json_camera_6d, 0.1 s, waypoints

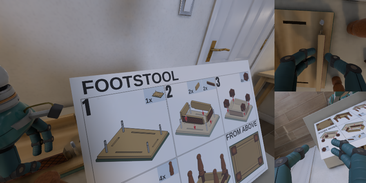R 303 -112 115, 1 88 47, -100 0 0, 51, tips 0 -35 145, 12 33 146, -12 33 146. L -235 154 218, -3 88 48, 38 46 -81, 21, tips 0 19 145, 12 -19 147, -12 -18 147. Base. Head 0 28. Camera 1067, 0 -88 -47
{"right": {"position": [0.303, -0.112, 0.115], "rotation": [-0.002, 0.471, -0.882, -1.000, 0.004, 0.004], "gripper": 0.051, "thumb": [0.000, -0.035, 0.145], "index": [0.012, 0.033, 0.146], "middle": [-0.012, 0.033, 0.146]}, "left": {"position": [-0.235, 0.154, 0.218], "rotation": [0.926, -0.155, 0.344, 0.376, 0.458, -0.806], "gripper": 0.021, "thumb": [0.000, 0.019, 0.145], "index": [0.012, -0.019, 0.147], "middle": [-0.012, -0.018, 0.147]}, "base": [0.000, 0.000, 0.000], "head": [0.001, 0.489]}

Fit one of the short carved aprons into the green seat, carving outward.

{"right": {"position": [0.303, -0.113, 0.116], "rotation": [-0.001, 0.470, -0.883, -1.000, 0.000, 0.001], "gripper": 0.051, "thumb": [0.000, -0.036, 0.145], "index": [0.012, 0.034, 0.146], "middle": [-0.012, 0.034, 0.146]}, "left": {"position": [-0.233, 0.143, 0.214], "rotation": [0.926, -0.155, 0.344, 0.375, 0.458, -0.806], "gripper": 0.021, "thumb": [0.000, 0.020, 0.145], "index": [0.012, -0.017, 0.147], "middle": [-0.012, -0.018, 0.147]}, "base": [0.000, 0.000, 0.000], "head": [0.001, 0.488]}
